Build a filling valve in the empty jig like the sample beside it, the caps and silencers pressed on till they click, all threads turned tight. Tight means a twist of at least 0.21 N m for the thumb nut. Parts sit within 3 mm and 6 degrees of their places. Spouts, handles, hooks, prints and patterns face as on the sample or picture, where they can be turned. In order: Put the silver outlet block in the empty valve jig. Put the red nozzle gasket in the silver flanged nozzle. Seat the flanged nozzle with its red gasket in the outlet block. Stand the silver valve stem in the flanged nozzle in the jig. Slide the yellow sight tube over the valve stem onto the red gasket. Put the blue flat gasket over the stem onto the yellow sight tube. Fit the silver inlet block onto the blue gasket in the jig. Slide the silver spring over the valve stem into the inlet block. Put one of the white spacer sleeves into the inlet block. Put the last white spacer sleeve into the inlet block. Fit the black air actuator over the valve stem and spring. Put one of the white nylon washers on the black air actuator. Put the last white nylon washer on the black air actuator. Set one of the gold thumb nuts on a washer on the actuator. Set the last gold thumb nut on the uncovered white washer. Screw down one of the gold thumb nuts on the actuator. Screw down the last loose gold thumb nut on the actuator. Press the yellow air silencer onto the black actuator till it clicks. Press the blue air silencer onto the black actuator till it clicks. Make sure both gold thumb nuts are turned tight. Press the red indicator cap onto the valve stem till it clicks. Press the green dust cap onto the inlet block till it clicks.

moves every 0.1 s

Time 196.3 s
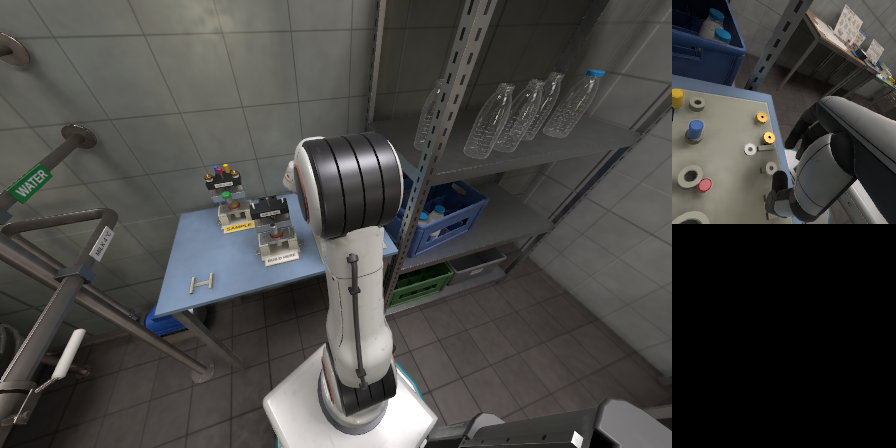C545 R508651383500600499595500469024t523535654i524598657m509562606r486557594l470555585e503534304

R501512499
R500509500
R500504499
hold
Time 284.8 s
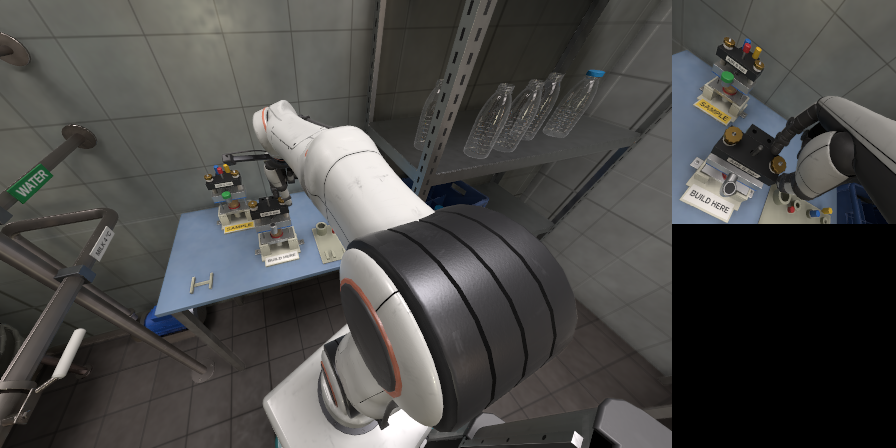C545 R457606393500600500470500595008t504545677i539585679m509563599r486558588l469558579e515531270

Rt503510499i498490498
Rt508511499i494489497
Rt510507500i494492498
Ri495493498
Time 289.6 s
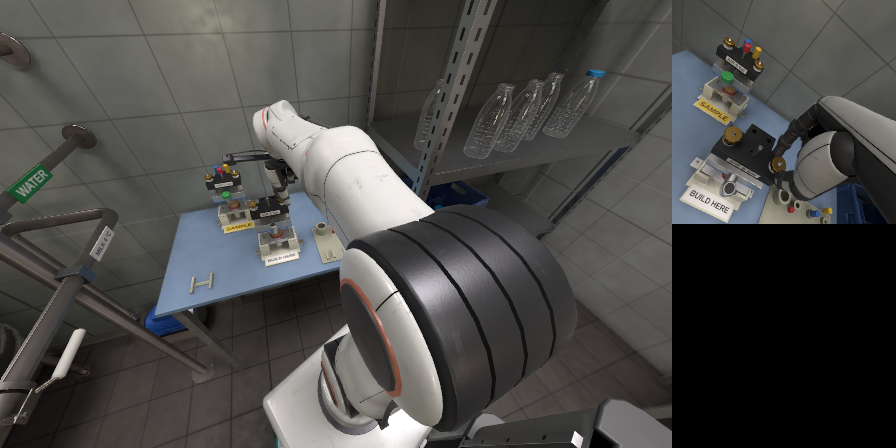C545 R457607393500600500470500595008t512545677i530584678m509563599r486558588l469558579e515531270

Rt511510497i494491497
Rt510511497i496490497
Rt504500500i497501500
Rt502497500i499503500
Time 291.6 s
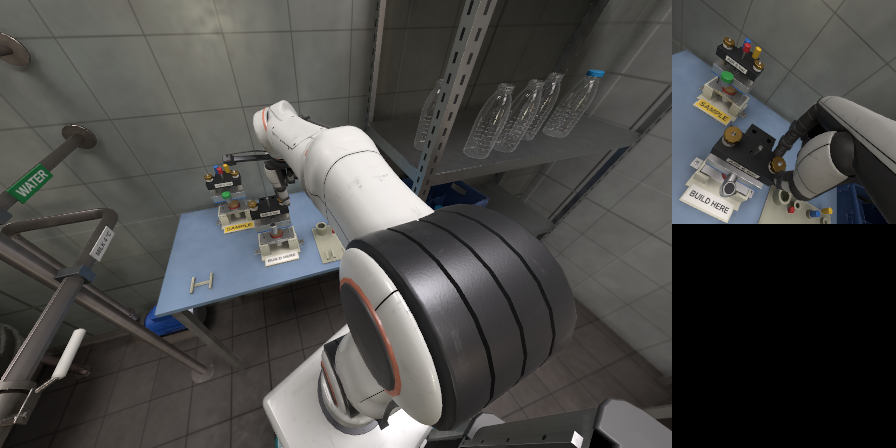C545 R457607393500600500470500595009t513544677i528585679m509563599r486558588l469558579e515531270

Rt512511497i496490497
R500499499i498490497
Rt503498500i498502500
Rt501495500i499505500
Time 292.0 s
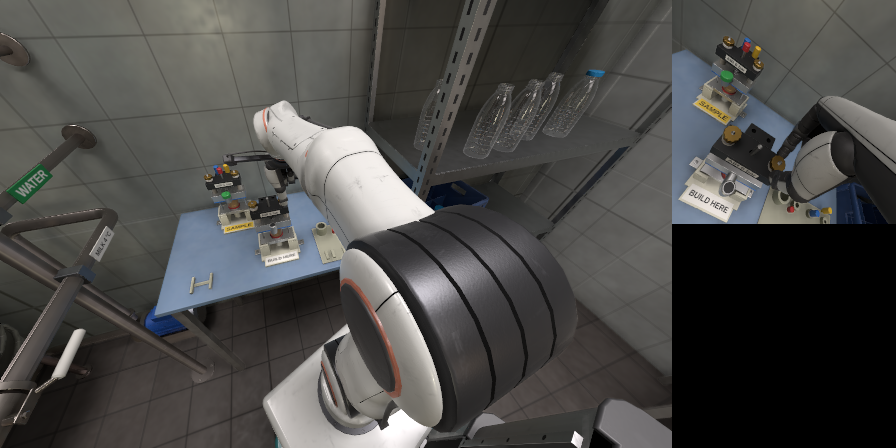C545 R457607393500600500470500595012t520543677i522587678m510563599r486558588l469558579e515531270

Rt499496500i502504500
Rt493499500i508501500
Rt486504500i514497500
Rt483509500i515493500
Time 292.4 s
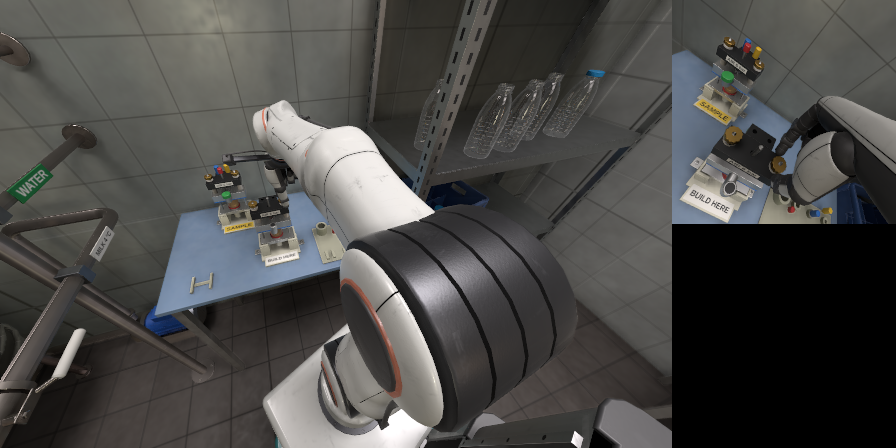C545 R457607393500600500470500595015t513540677i531590679m509563599r486558588l469558579e515531270

Rt489510499i510492499
Rt498510499i502491499
Rt506510499i496489498
Rt509510499i494489497
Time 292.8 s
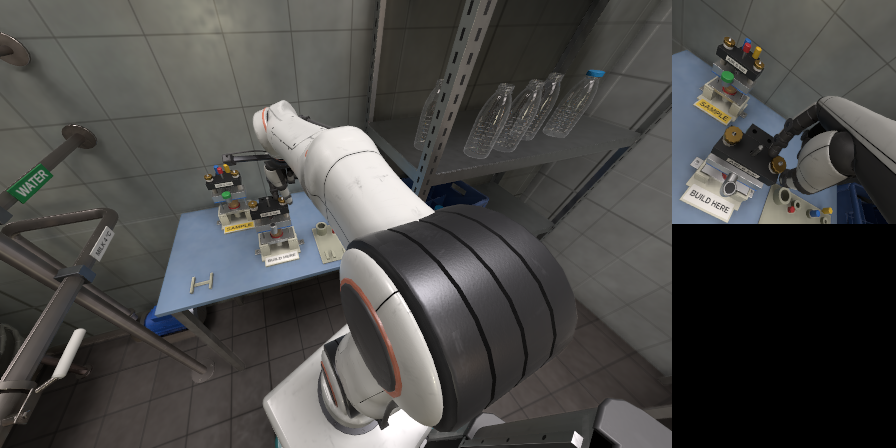C545 R457607393500600500470500595000t504551676i539579678m509563599r486558588l469558579e515531270

Rt509506500i495492498
Rt510506499i496493497
Rt511505499i495494497
Rt512505498i494494497
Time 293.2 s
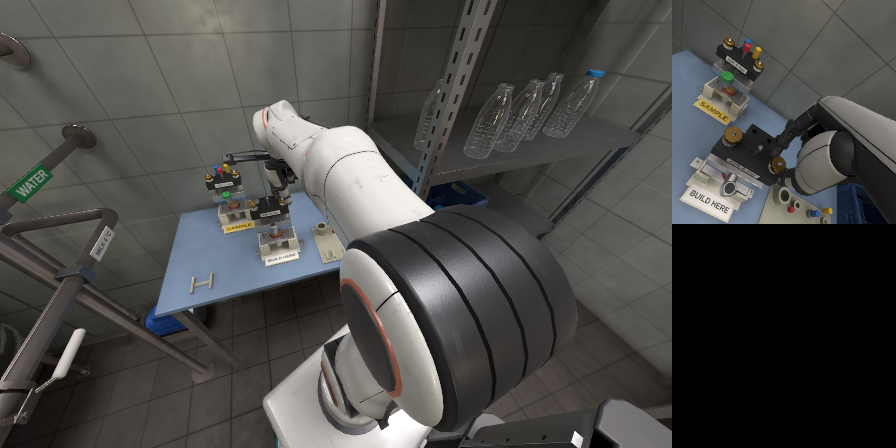C545 R457607393500600500470500595002t506549677i536581678m509563599r486558588l469558579e515531270

Rt513506498i493494497
Rt513507498i493493497
Rt513509497i493492496
Rt512510497i494490497
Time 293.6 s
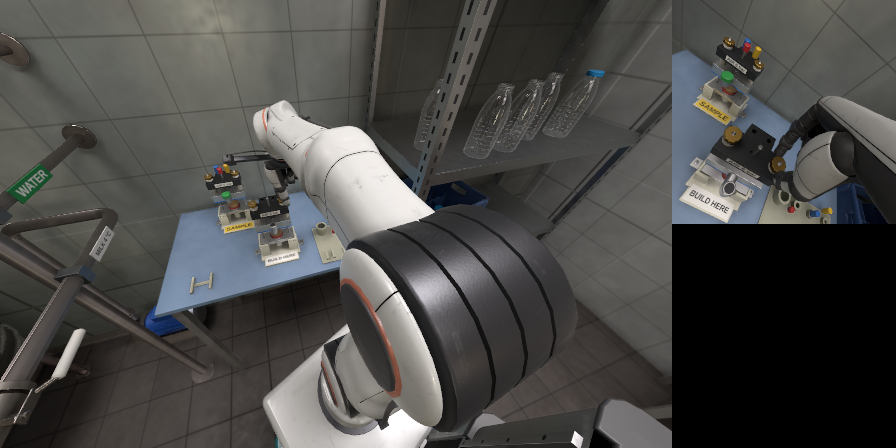C545 R457607393500600500470500595009t514544677i527586679m509563599r486558588l469558579e515531270

Rt510511497
Rt504499500i497501500
Rt502496500i499504500
Ri500504499
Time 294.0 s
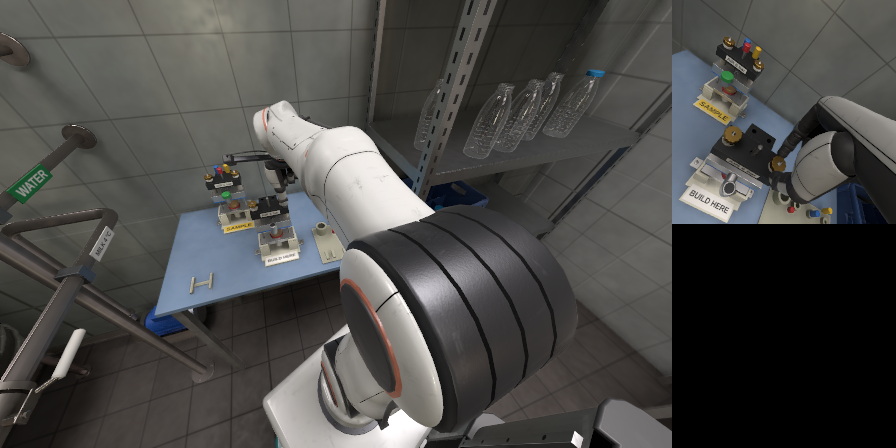C545 R457607393500600500470500595014t520541677i522589679m510563599r486558588l469558579e515531270

Rt495498500i505502500
Rt488502500i512499500
Rt483506500i515494500
Rt486509500i513492500
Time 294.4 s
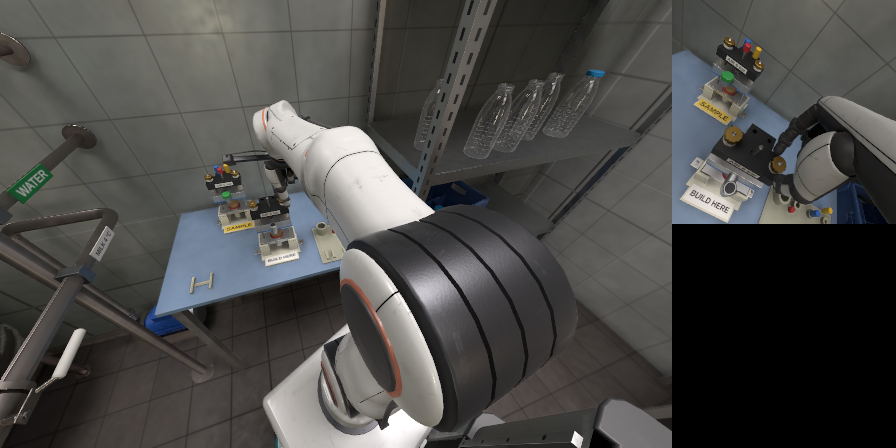C545 R457607393500600500470500595013t509542677i534588679m509563599r486558588l469558579e515531270

Rt494509499i505492499
Rt503510499i498490498
Rt509511499i494489497
Rt510507500i495492498
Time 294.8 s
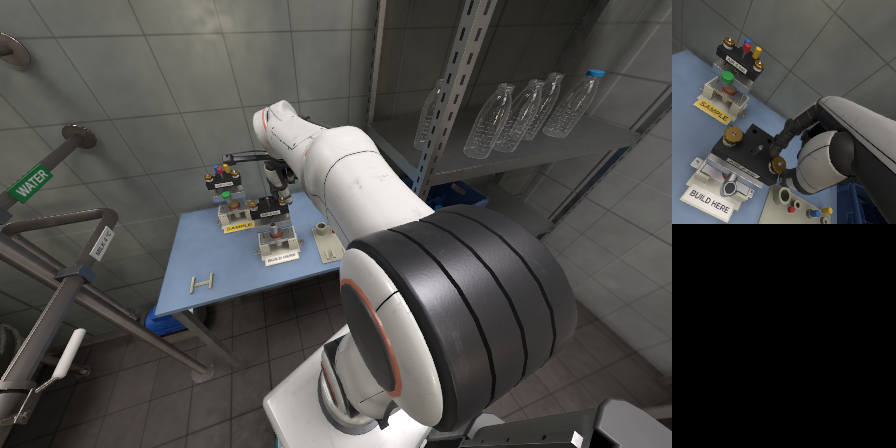C545 R457607393500600500470500595000t504551676i538579678m509563599r486558588l469558579e515531270

hold
Rt510506499i495493497
Rt511505498i494494497
Rt513505498i493494497
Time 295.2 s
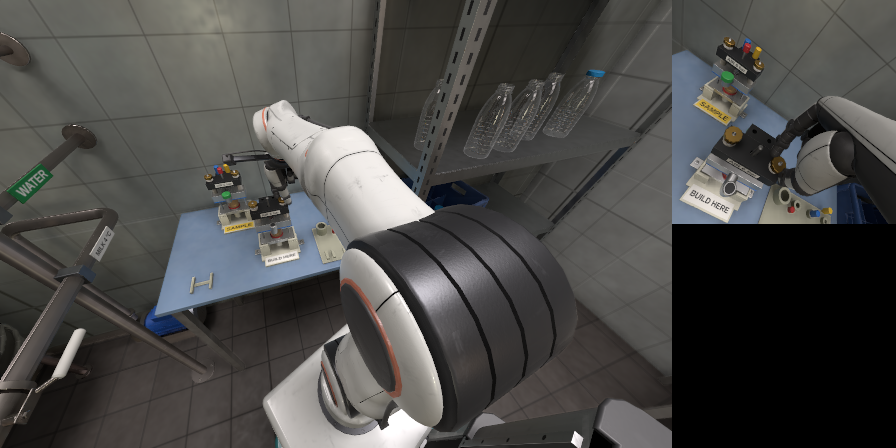C545 R457607393500600500470500595003t507549677i535582678m509563599r486558588l469558579e515531270

Rt514507498i493493497
Rt514508498i493492497
Rt513510497i494491496
R500500499t512511497i496490497
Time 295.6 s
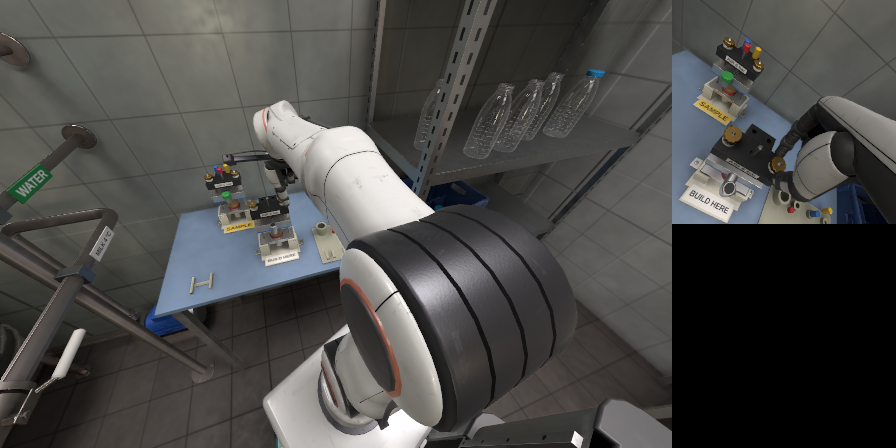C545 R457607393500600500470500595010t516544677i525586679m509563599r486558588l469558579e515531270

Rt506500500i497500500
Rt503497500i498503500
Rt502496499i499504499
Rt498497499i502503499
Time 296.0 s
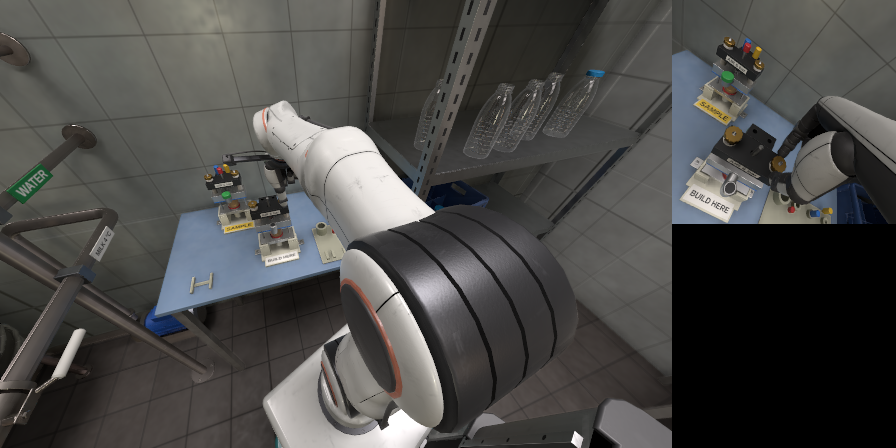C545 R457607393500600500470500595015t521541677i522589678m510563599r486558588l469558579e515531270

Rt491500500i509500500
Rt485505500i515496500
Rt484509500i515492500
Rt491509500i509492500
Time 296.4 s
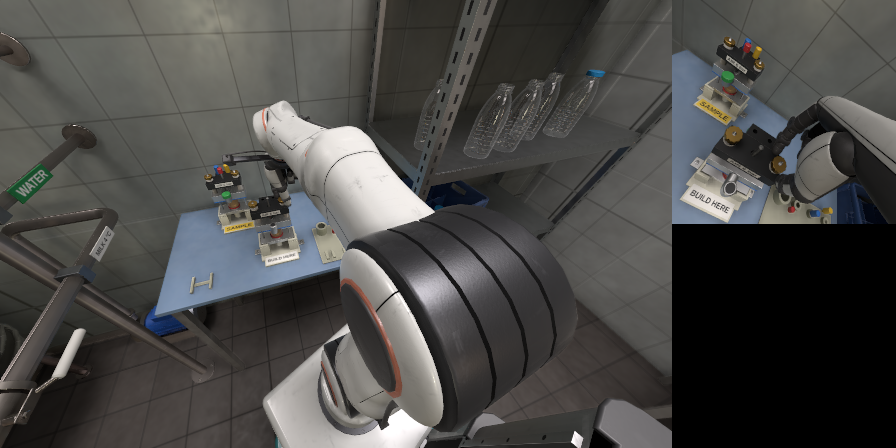C545 R457607393500600500470500595010t505544676i538586678m509563599r486558588l469558579e515531270

Rt500509500i501491499
Rt507511499i495489498
Rt509510499i494489497
Rt510506500i495493498
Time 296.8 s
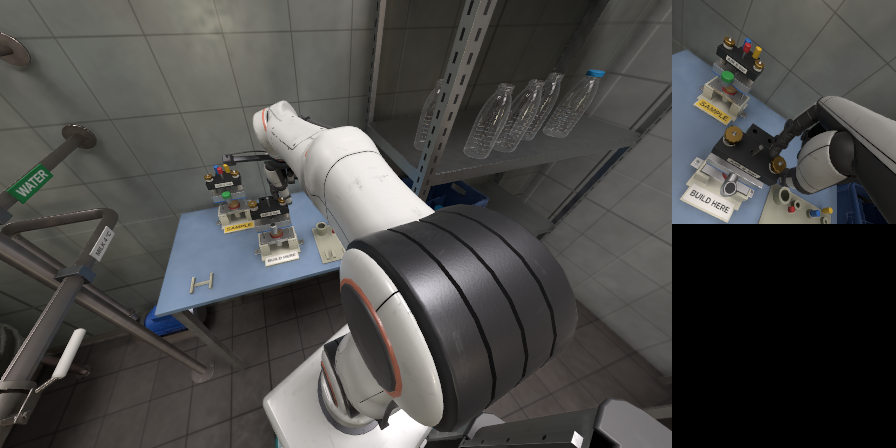C545 R457607393500600500470500595000t504551676i538579678m509563599r486558588l469558579e515531270

Rt510506499i495493497
Rt511505499i494494497
Rt512506498i493494497
Rt513506498i493494497
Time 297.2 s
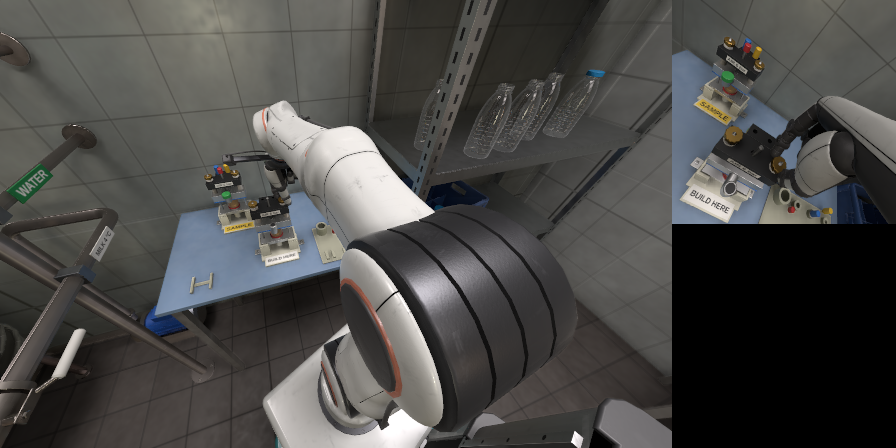C545 R457607393500600500470500595004t507548676i534582678m509563599r486558588l469558579e515531270

Rt514507498i493493497
Rt514509497i493492496
Rt513510497i494490496
Rt511511497
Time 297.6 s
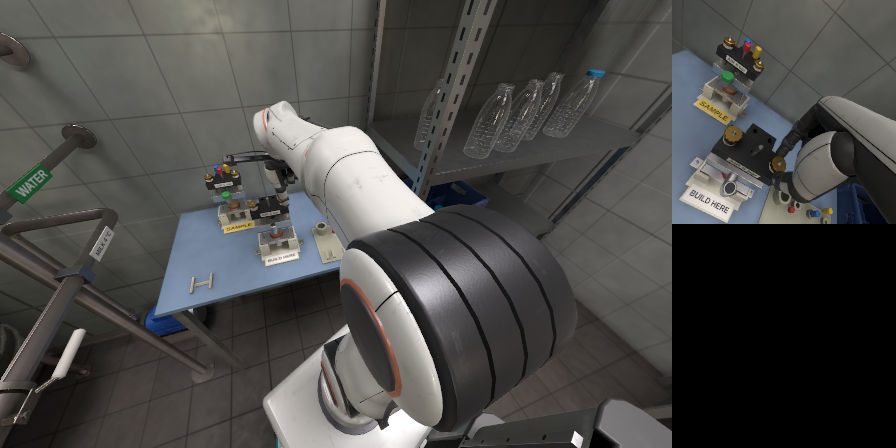C545 R457607393500600500470500595010t516544676i524586678m509563599r486558588l469558579e515531270

Rt505498500i498502500
Rt503496500i500505500
Rt501496500i501504500
Rt494498500i506502500
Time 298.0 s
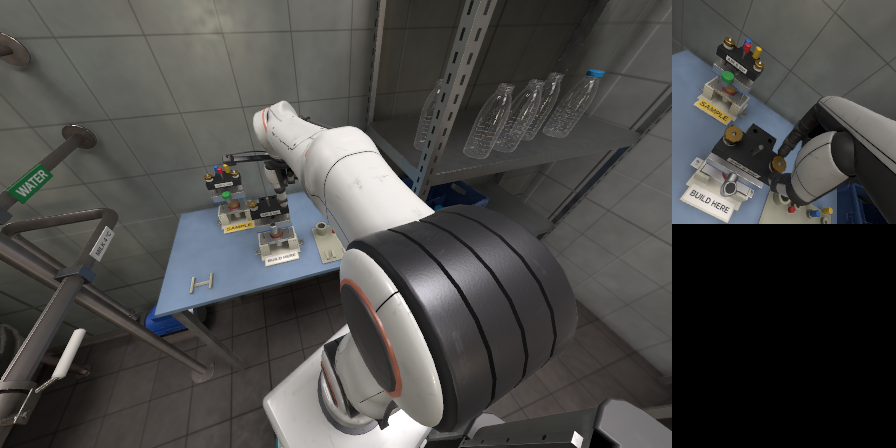C545 R457607393500600500470500595016t521540677i522590678m510563599r486558588l469558579e515531270

Rt487503500i513497500
Rt483508500i516493500
Rt488510500i512491500
Rt496509499i504492499
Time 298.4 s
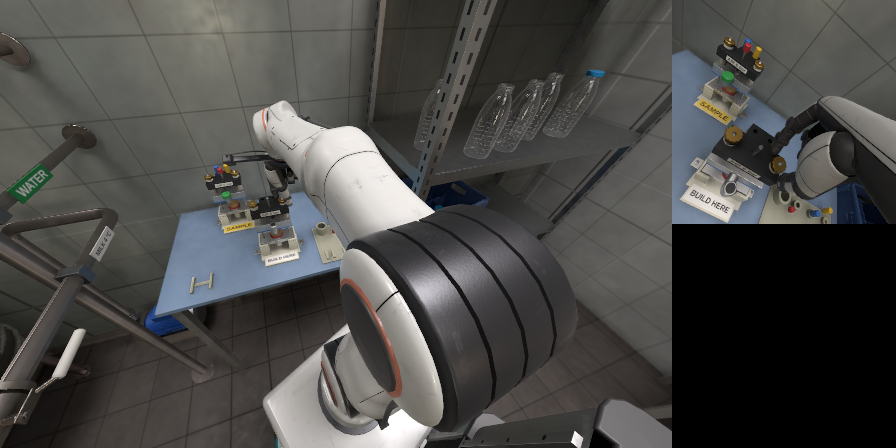C545 R457607393500600500470500595007t503546677i540584678m509563599r486558588l469558579e515531270

Rt505510499i497490498
Rt508511499i493489497
Rt510507500i495492498
Rt509506500i495493498
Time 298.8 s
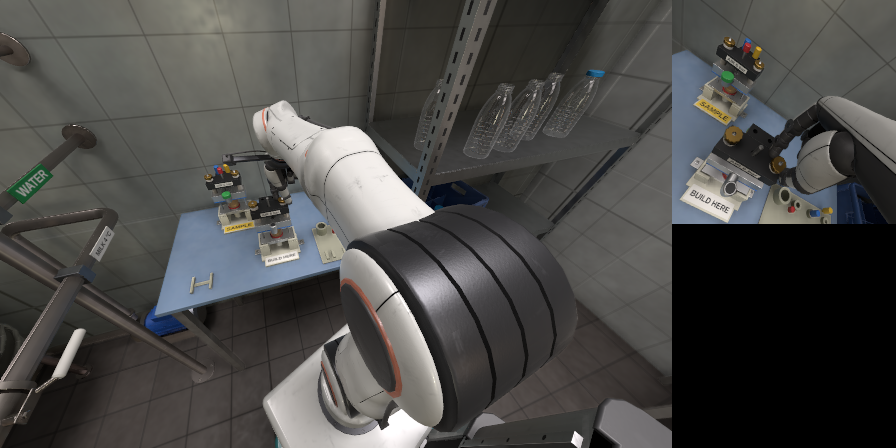C545 R457607393500600500470500595000t505551677i538579678m509563599r486558588l469558579e515531270

Rt510506499i495493497
Rt512505498i494494497
Rt513505498i493494497
R501500500t514506498i492493497
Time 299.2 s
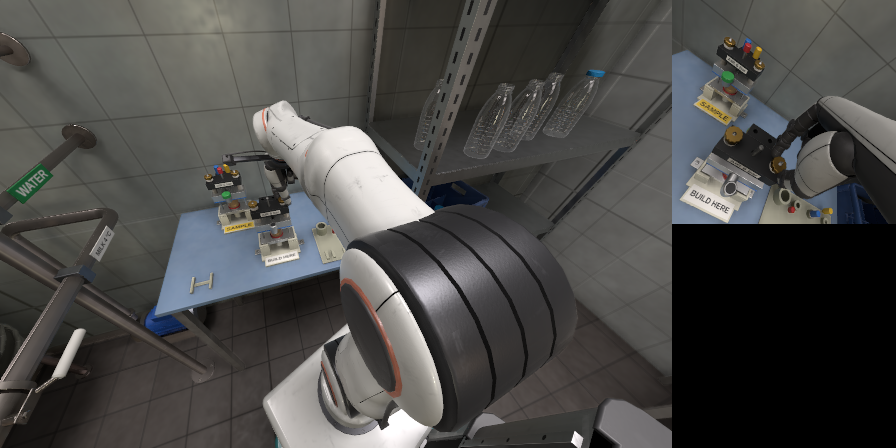C545 R457607393500600500470500595005t508547676i533583678m509563599r486558588l469558579e515531270

Rt514508498i493492497
Rt514510497i494491496
Rt512511497
Rt507500500i497502500
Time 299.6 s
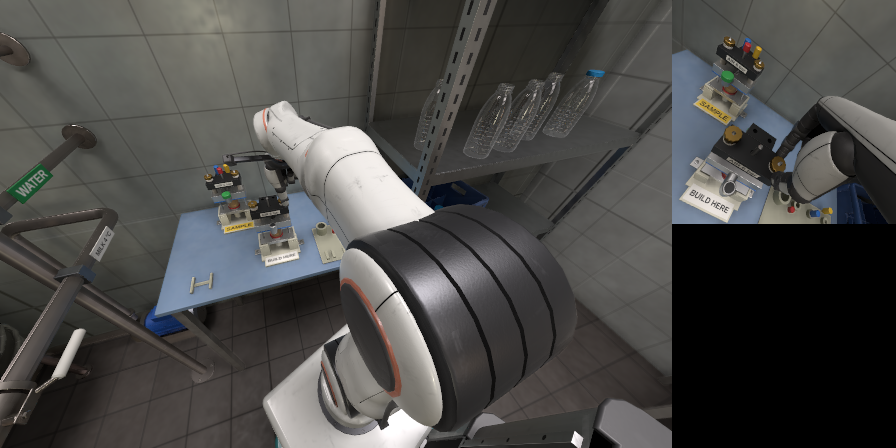C545 R457607393500600500470500595011t517543677i523586678m509563599r486558588l469558579e515531270

Rt504497500i499504500
Rt503496500i499505500
Rt498498500i504503500
Rt489501499i510500500
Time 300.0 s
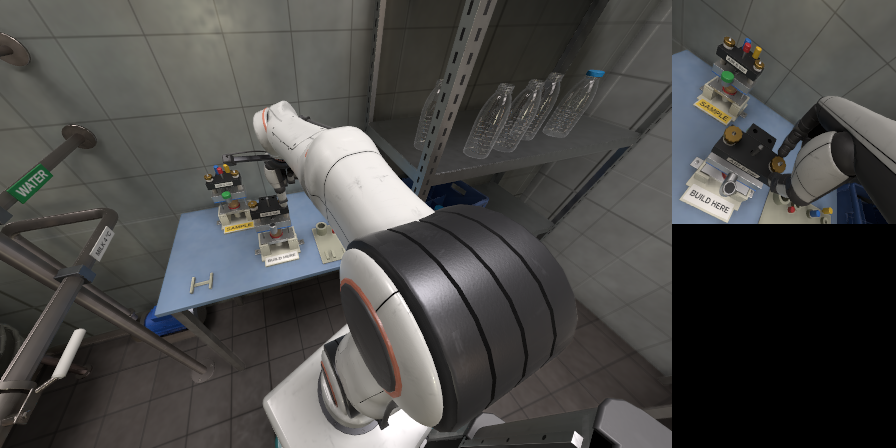C545 R457607393500600500470500595017t520539677i523590678m509563599r486558588l469558579e515531270

Rt483506500i515495500
Rt485509500i514492500
Rt493509500i507492500
Rt502510499i499491498
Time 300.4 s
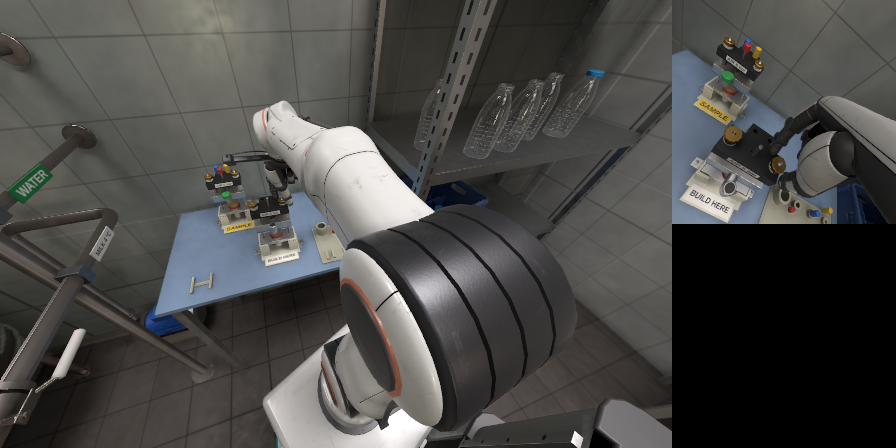C545 R457607393500600500470500595005t502547677i541583678m509563599r486558588l469558579e515531270

Rt508511499i495489497
Rt508510499i494489497
Rt509506500i495493499
Rt510506499i495494498
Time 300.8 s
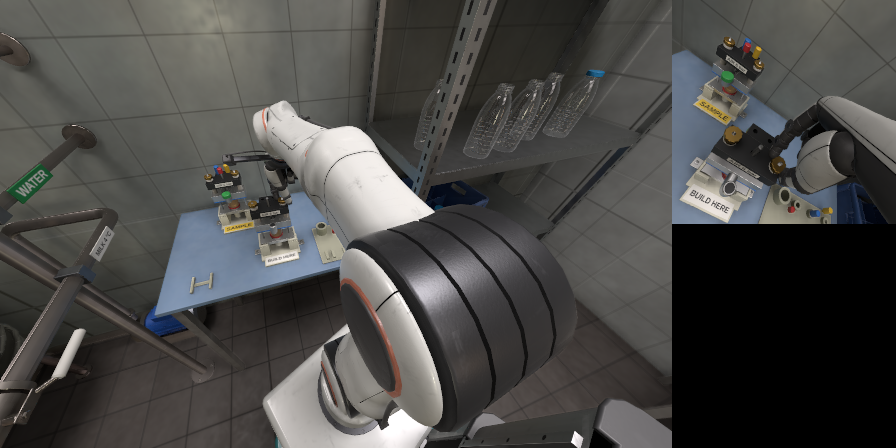C545 R457607393500600500470500595000t505551677i537579678m509563599r486558588l469558579e515531270

Rt511506499i494494497
Rt513506498i494494496
Rt513506498i493494497
Rt514508498i493493497
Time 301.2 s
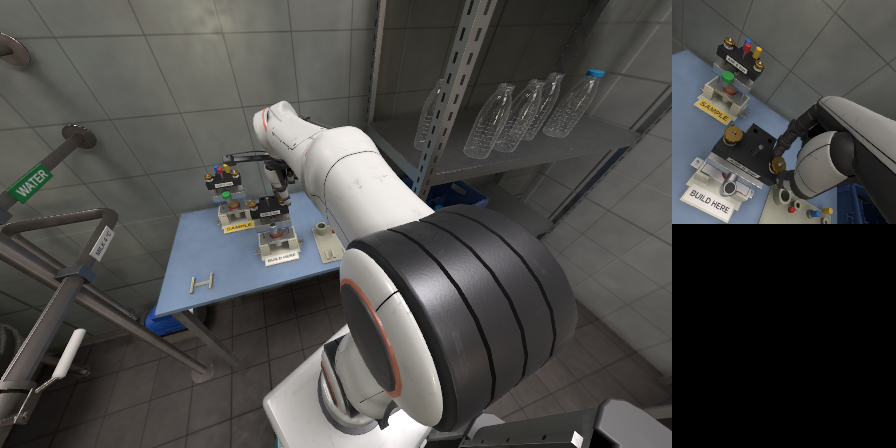C545 R457607393500600500470500595006t509546676i531583678m509563599r486558588l469558579e515531270

Rt514509497i494492497
Rt513510497i495491497
hold
Rt506508498i499494498
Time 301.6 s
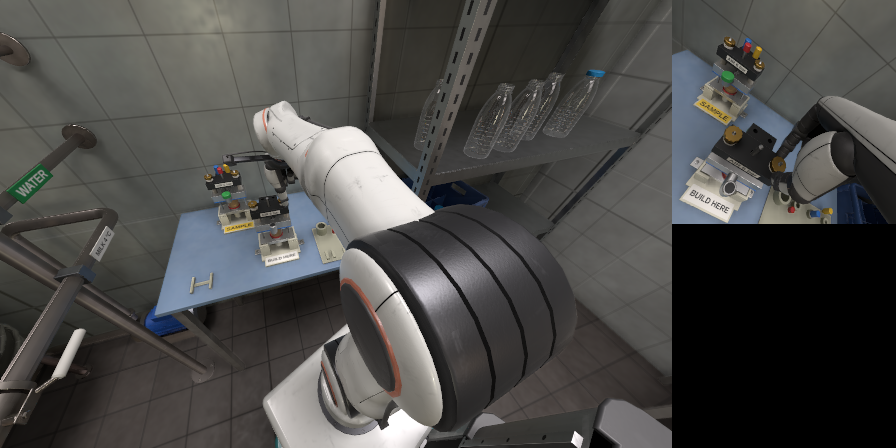C545 R457607393500600500470500595011t517543677i523585678m509563599r486558588l469558579e515531270

Rt504501499i499501499
Rt503496500i499506500
hold
Rt502498500
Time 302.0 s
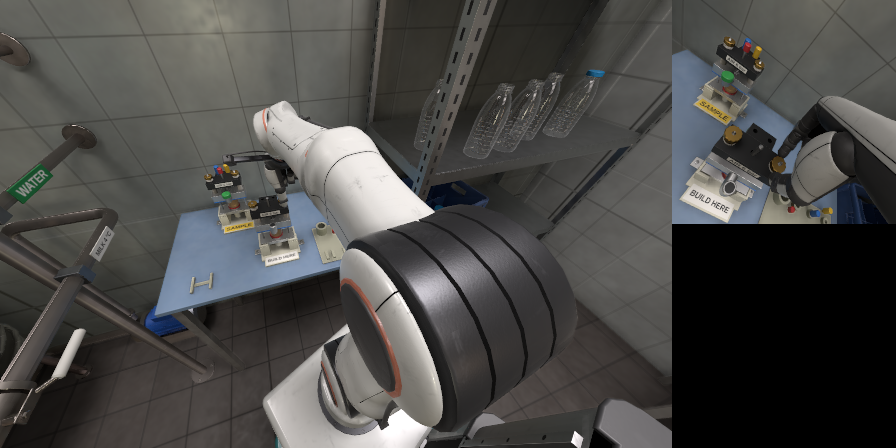C545 R457607393500600500470500595016t520540676i522590678m510563599r486558588l469558579e515531270

hold
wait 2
Rt500501500i500501500m500500503r500499502l500499501
Rm499500503r500500503l501498504
Rm499500503r500500503l501498504
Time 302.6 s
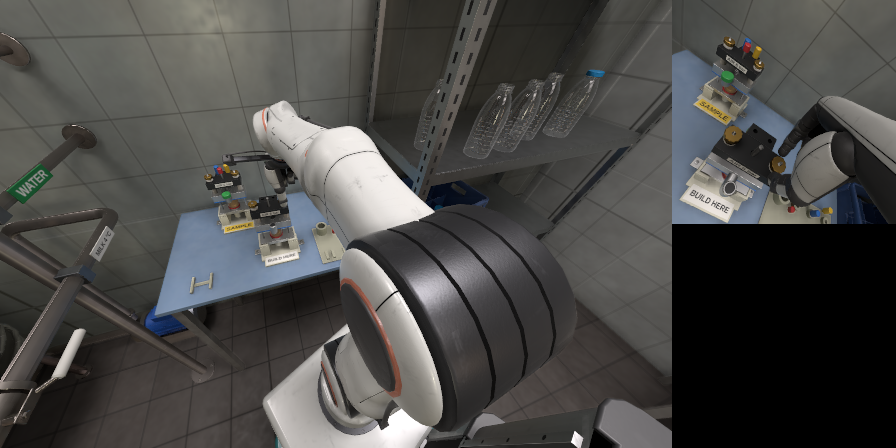C545 R457607393500600500470500595017t521540676i522592678m509563602r486558590l469557581e515531270

R499496499t500499500i499502499m499500502r500500503l501498504
R496490498m500499502l500499502
R490488496i499502500m500499502r500499502
R481491494
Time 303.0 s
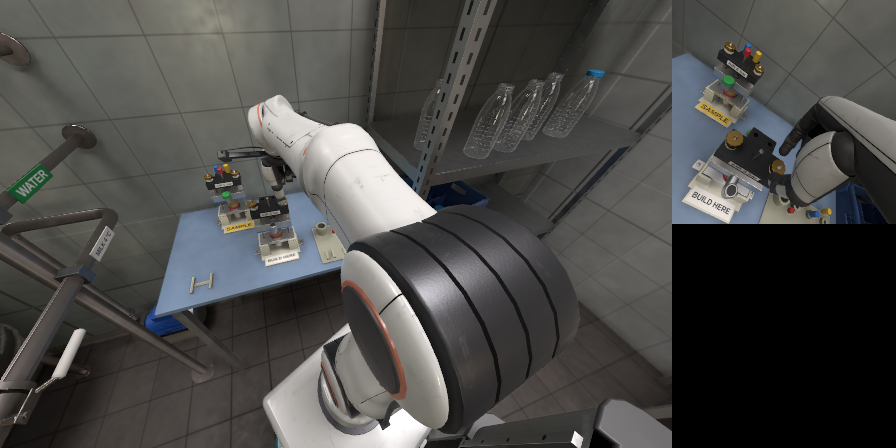C545 R455604392500600500470500595018t521539676i521593678m509562604r486557593l470555584e516531270

R473495491500499499500m500499501
R467498489
R467500489
R471502490
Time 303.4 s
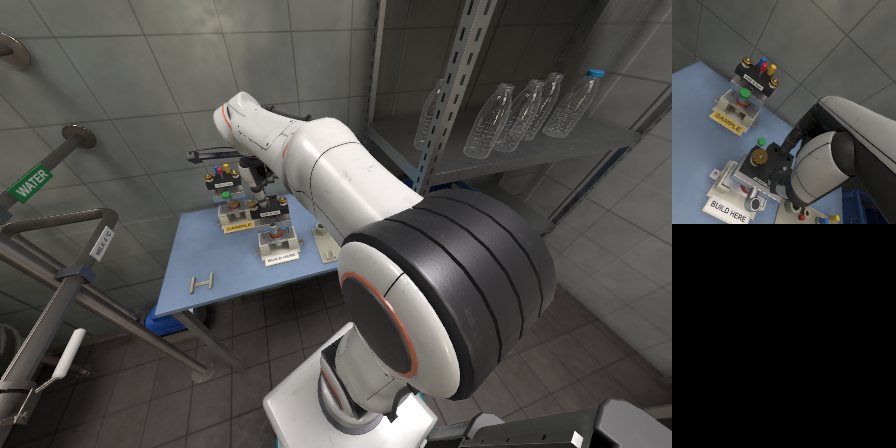C545 R442603388501600500470500595018t521539676i521594678m509562606r486557594l469555584e515530273

R480505493
R490509496
R498509499
Ri501500500m499500500
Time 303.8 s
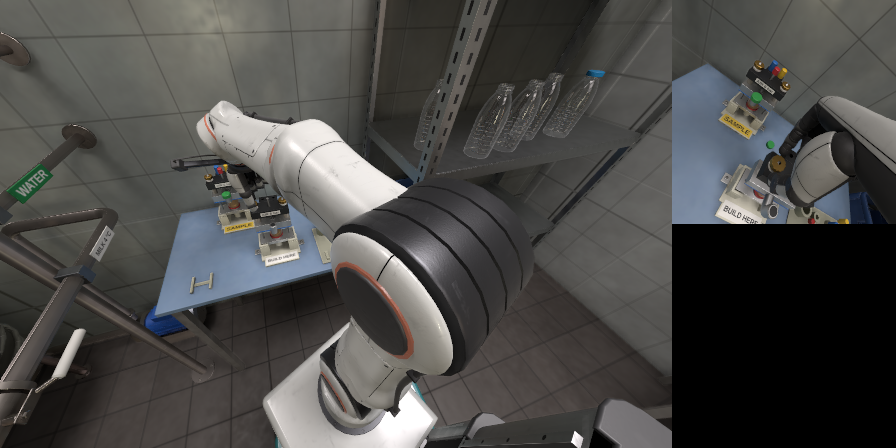C545 R436606386501600500469501595018t521539676i521594678m509562606r486557594l469555584e514530276

hold
hold
R500500499
Rt500502500i499498500
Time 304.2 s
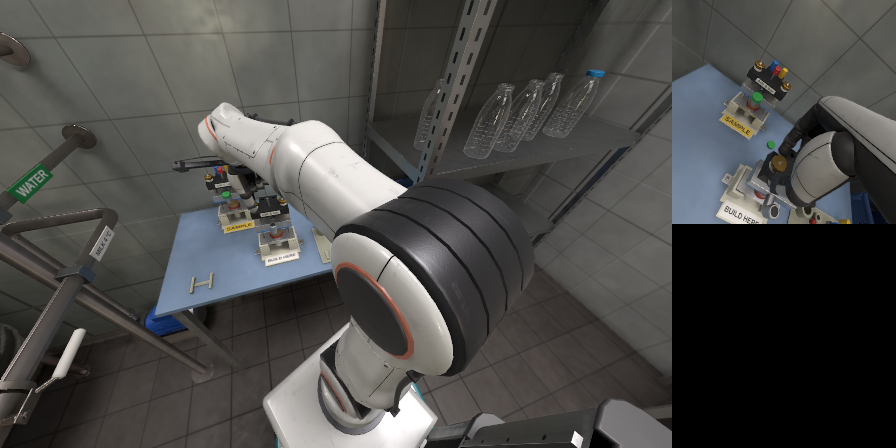C545 R436606386501600500469501595018t521539676i523594678m508562606r486557594l469555584e514530275

Rt500504500i499496500m501500500
R501499500i499496500
Rt500504500i500495500
Rt500503500i500495500
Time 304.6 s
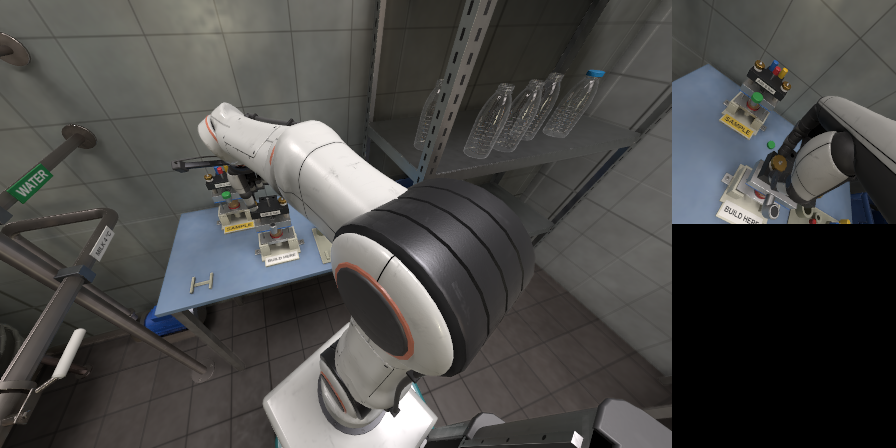C545 R436606386501600500469500595011t522543676i522590678m509562606r486557594l469555584e515530275

Rt500503500i500499500
Rt500501500i500496499m500500499r500500499
Rt500505499i501493498m500500497r500501497l501501498
Rt501509498i502489497m500499495r500500496l501501496
Rt501509497m500500495r500500496
Rt500510497i501489497m500500495r500500496l501501496
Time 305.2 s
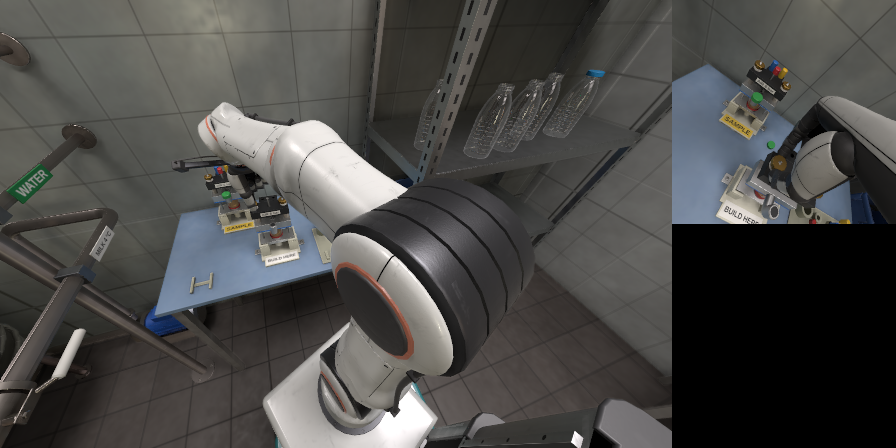C545 R436606386501600500469500595009t522544676i522588678m509561601r486557590l470556581e515530275

Rm500500495r500500496l501501497
Rm500500496r500501496l501501497
Rt501509498m500500496r500501496l500501497
Rm500500496r500501496l500501497
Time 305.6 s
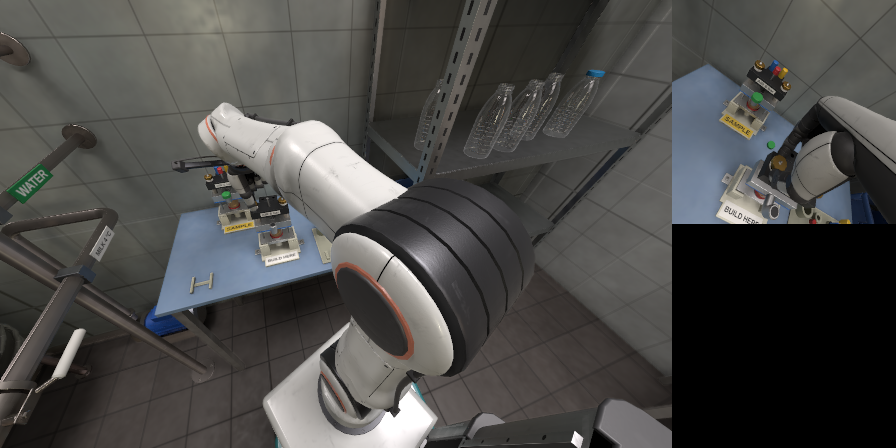C545 R436606386501600500469500595009t521545676i522588678m510562595r486558585l470558577e515530275

Rm500500496r499501496l500501497
Rm500501496r499501497l500501497
hold
Rm499502498r500502498
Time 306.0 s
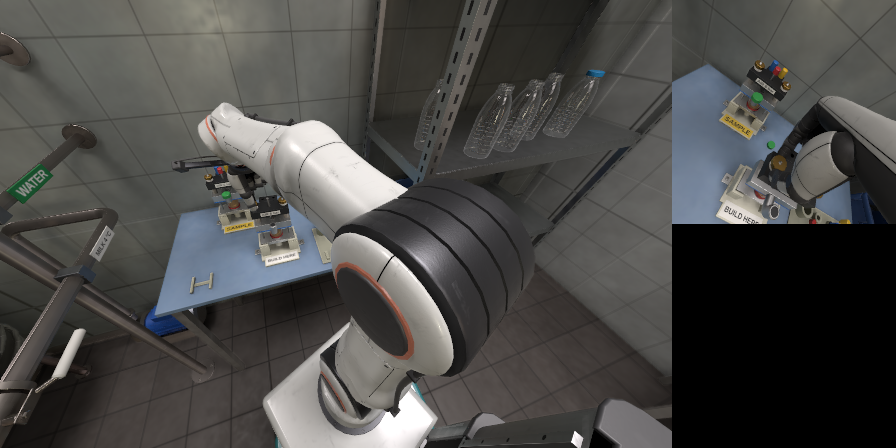C545 R436606386501600500469500595010t521544676i522588678m509563590r486559580l469559573e515530275

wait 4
Rt501505499i501495499m500500502r500499501l500500501
Rt500496500i500504500m500500503r500499503l500499502
Rt498495500i502504500m500499504r500499504l501499503
Rt492497500i508502500m500500504l501499503
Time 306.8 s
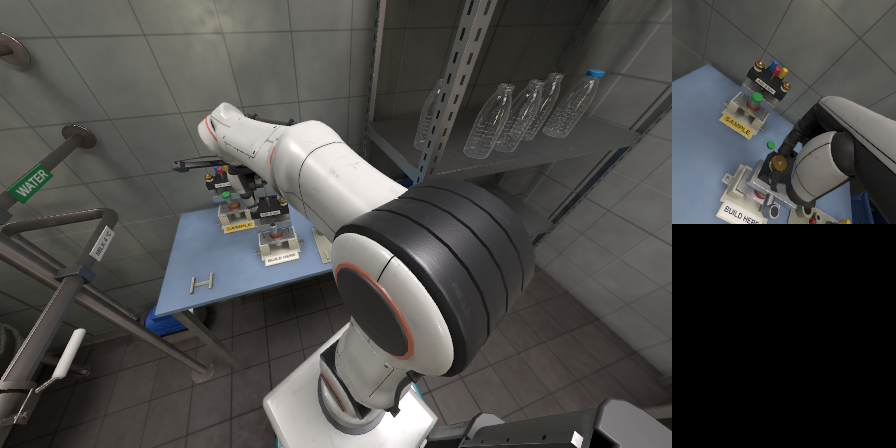C545 R436606386501600500469500595016t520541676i523591678m509564593r486559583l469558575e515530275

Rt485503500i514497500m500500503r500500503l501500503
Rt483508500i515493500m500500502
Rt489510500i510492500m500500502r500500502
Rt498510500i502491499m500500502l500500501
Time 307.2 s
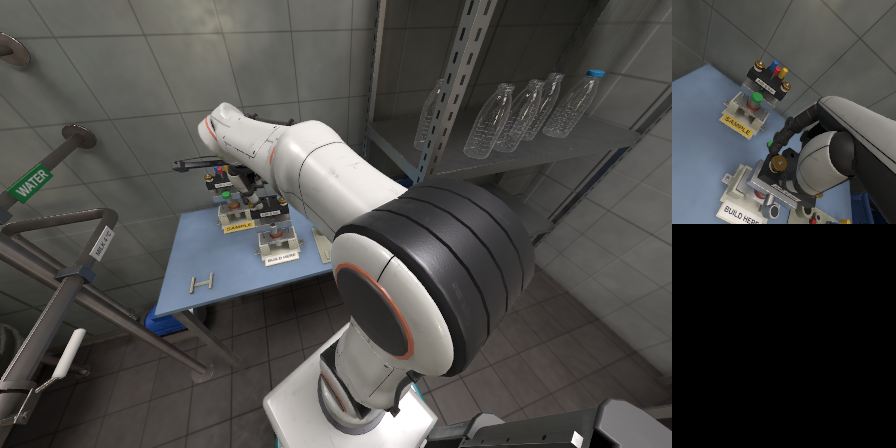C545 R436606386501600500469500595004t502549677i540584678m509564596r486559586l469558578e515530275

Rt506511499i496490498r500499501
Rt509511499i494489497m500500501r500500501l501499501
Rt510506500i495492498m500500501r500500501
Rt510505499i495492497r500500501l501500501
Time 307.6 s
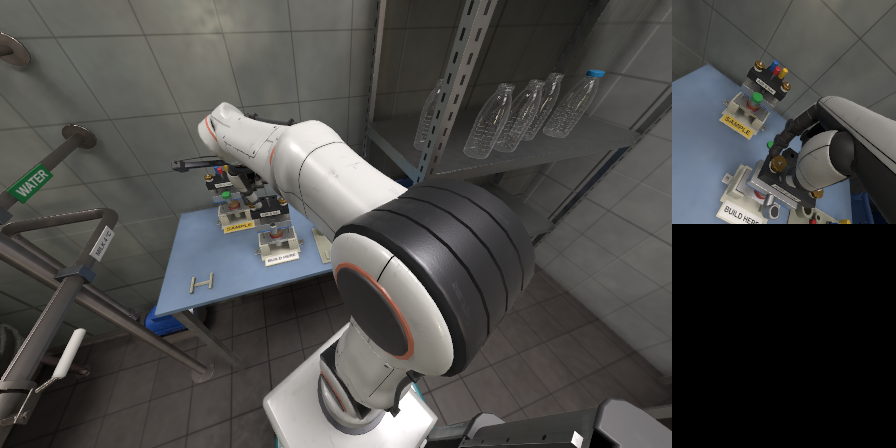C545 R436606386501600500469500595000t505552677i537582679m509564598r486559587l470557579e515530275

R501500500t511505499i495493497m500500501
Rt511506498i494493497
Rt512506498i493493497
Rt512507497i492492496
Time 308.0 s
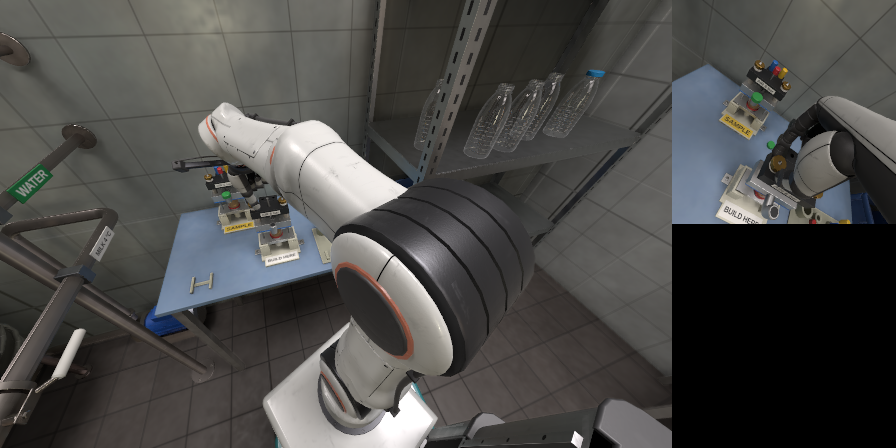C545 R436606386501600500469500595007t512547677i531586679m509564598r486559588l470558579e514530275

Rt512509497i493491496r500500501
Rt510510497i494490497
Rt509511497
Rt503499500i497501500
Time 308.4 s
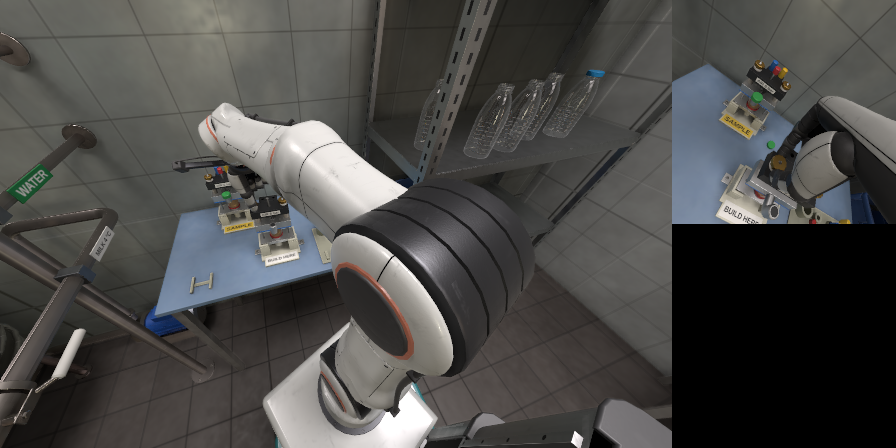C545 R436606386501600500469500595010t520544677i522588679m509564598r486559589l470558580e514530275

Rt501496499i499504499m500500501
Rt500496499i500504499
Rt495498500i505503500l500500501
Rt488502500i512499500
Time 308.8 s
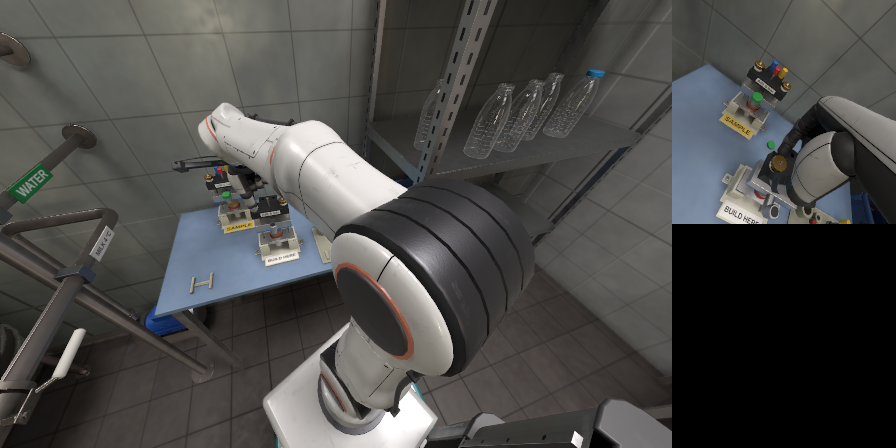C545 R436606386501600500469500595016t517540676i525592678m509564599r486559589l470558580e515530275

Rt484507500i516494500
Rt486509500i513492500
Rt494509500i505492500
Rt503510499i498490498
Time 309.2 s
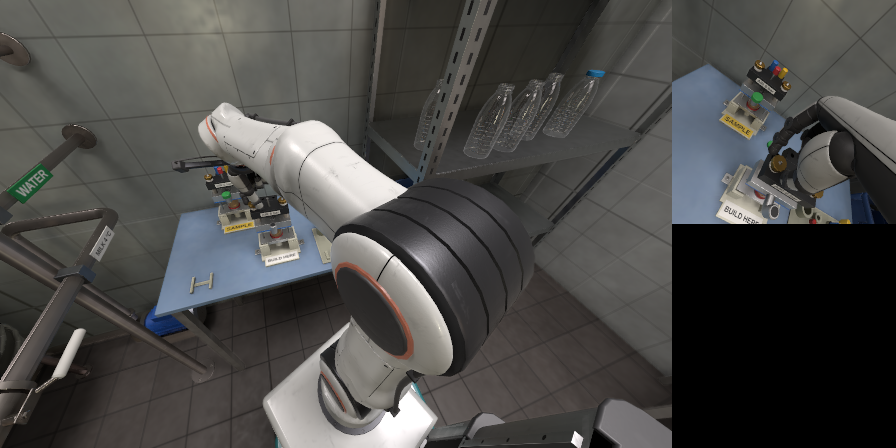C545 R436606386501600500469500595002t502551676i540583678m509564599r486559589l469558580e514530275

Rt509511499i494488497
Rt510506500i495492498
Ri495493498
Rt510505499i495493497
